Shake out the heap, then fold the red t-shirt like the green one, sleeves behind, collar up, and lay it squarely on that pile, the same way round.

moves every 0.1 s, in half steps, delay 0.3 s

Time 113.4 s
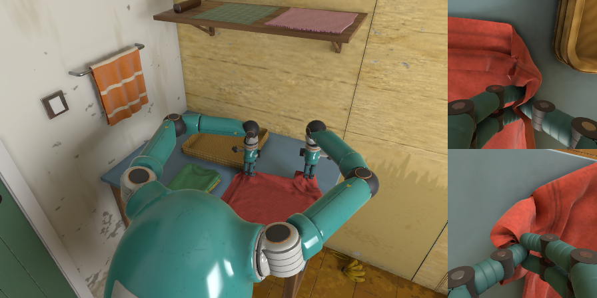C537 R579714487502600508473508404000t500496643i512506644m488505645e595654409 L521721504504600506540493591000t500505642i512495644m488494645e444655501

R483486457508512499500 L489492481507500495500
R481492456506512499500 L489494481507500495500
R481496456506510499500 L491496480507500495500
R481500456506510499500 L492498482507500497500
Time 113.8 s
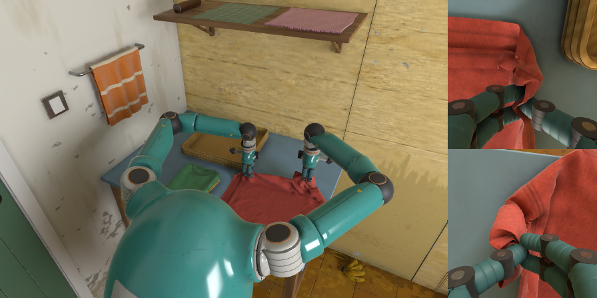C537 R576710478505599513465514407000t500496643i512506644m488505645e600651400 L519719501507599512540486591000t500505642i512495644m488494645e441653501

R481502456506512499500 L491500480507500497500
R481504456508512499500e510488467 L489502479507500495500
R481508456508512499500 L489502481507500495500
R481510456506512499500 L489504481507500497500
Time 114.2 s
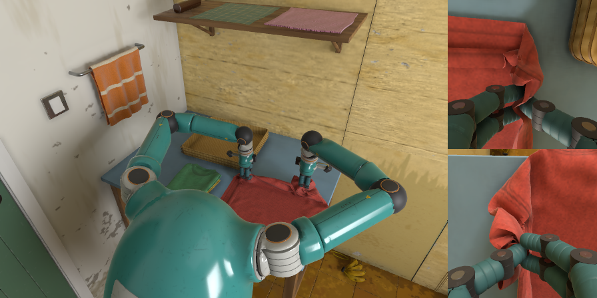C537 R571709467507598519456520412000t500496643i512506644m488505645e603650392 L517718496511598518539479590000t500505642i512495644m488494645e439652502

R482514458506512499500 L492506482507500497500
R483522462508512499500 L493508484508500494500
R484528463509512500500 L491512484508500494500e496498500
R486532469509514500500 L492514486509500496500
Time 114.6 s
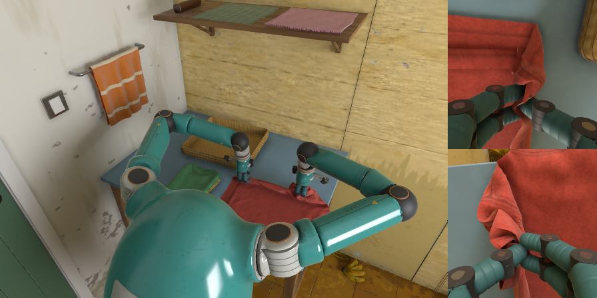C537 R568711459510597523450525417000t500496643i512506644m488505645e606649385 L515719492513596523538473588000t500505642i512495644m488494645e437652502

R489536474511514500500 L494516487509500496500
R491542480509512500500 L495520489508500494500
R494538485509512500500 L497518493508500494500
R496532491509510500500 L498516495507500495500
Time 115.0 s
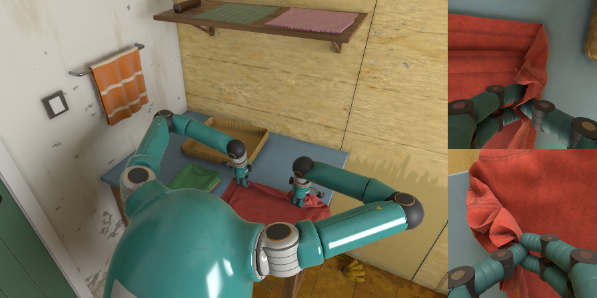C537 R565718452513595529442531425000t500496643i512506644m488505645e607651380 L514722489517594530537466586000t500505642i512495644m488494645e437653502

R498522495506508499500 L498510496
R499512498 L499504498502500499500m500522488
L500502500
hold
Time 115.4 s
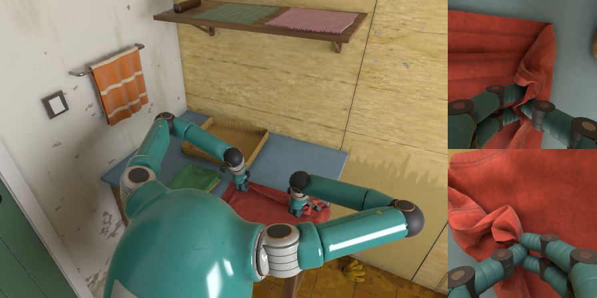C537 R564725450515593534436536432000t500496643i512506644m488505645e608656379 L514725488520592535536460584000t500505642i512495644m488494645e437655502

hold
Rt500525483 Lm500521488
Rt500518489i500485493m500485492 Lt500482489i500515493m500516492
Rt500503498i500497499m500498499 Lt500497498i500503499m500504498
Rt500492503i500506502m500507502 L500498500t500507503i500494502m500495502
Rt500490503i500507502m500508502 Lt500509503i500492502m500493502
Rt500490503i500508502m500509502 Lt500509504i500492503m500493502
Ri500504501m500505501 Lt500505502i500496502m500496501
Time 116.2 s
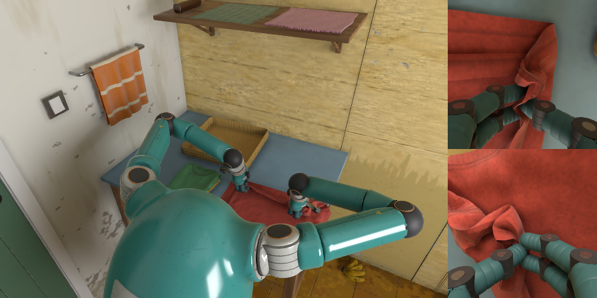C537 R564726450516593534436536432000t500494643i512507645m488506645e608656379 L514725488520591535536460584000t500506643i512494645m488493645e437655502

Rt500499500m500502500 Lt500501500i500499500m500499500
Rt500499500i500502500m500502500 Lt500502500i500498500m500498500
R500498500
Li500498500
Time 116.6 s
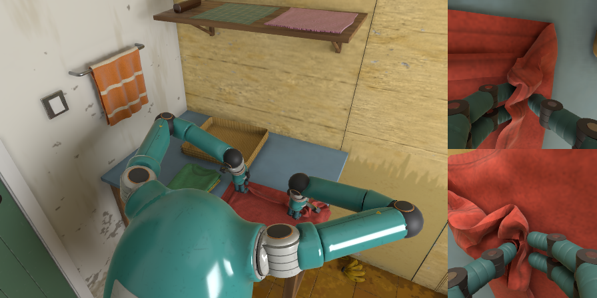C537 R564726450516593534436536432011t500485646i512513647m488514647e608656379 L514725488520591535536460584010t500514646i512487647m488487647e437655502

hold
Rt500497500i500502500m500502500 Lt500502500i500498500m500498500
Ri500502500 L501498502m500498500
Li500498500
hold
Rt500498500i500503500m500503500 Lt500503500i500497500m500497500
hold
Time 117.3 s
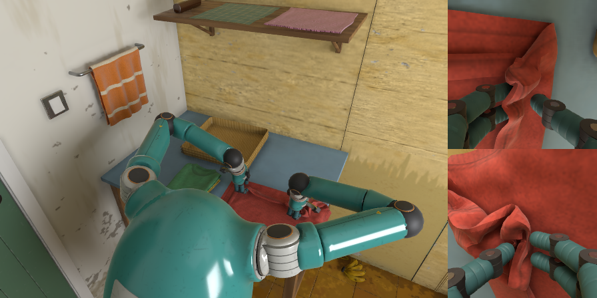C537 R564725450516593534436536432017t500482646i512516647m488516647e608656379 L514725488520591535536460584016t500517646i512484647m488484647e437655502

R500498500
hold
hold
hold
R496484491498498501500t500498500i500502500m500502500 L493484490496500502500t500502500i500498500m500498500
